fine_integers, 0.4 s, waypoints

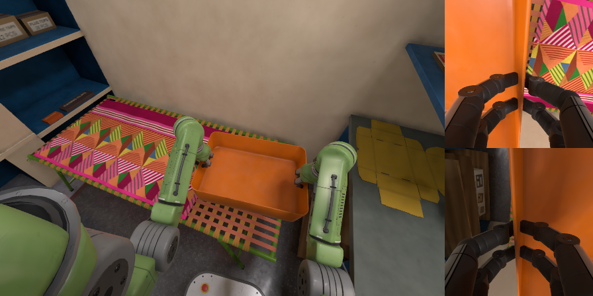R 532 -203 886, 27 0 -96, 0 100 0, 0, tips 18 -6 146, 18 7 146, -18 6 146, -18 -7 146. L 532 209 886, 27 0 -96, 0 100 0, 0, tips 18 6 146, 18 -6 146, -18 -6 146, -18 7 146. Base. Head 14 50. Camera 109 19 1518, 62 15 -77, 24 -97 0
53173,-20276,88559,4,28649,-12,0,1845,-589,14560,1842,679,14580,-1842,586,14554,-1842,-689,14591,53181,20943,88616,-9,28661,-43,0,1846,626,14607,1842,-630,14581,-1842,-576,14559,-1842,697,14576,0,0,0,2427,8713

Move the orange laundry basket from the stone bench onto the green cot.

52492,-21437,73535,531,28643,-140,0,1842,1440,13359,1842,-2285,12687,-1842,-2156,12859,-1842,2311,12592,54160,19691,73576,511,28659,-94,13,1846,-1477,13506,1842,2318,12633,-1842,2223,12756,-1842,-2266,12682,3,1,4,2406,8696
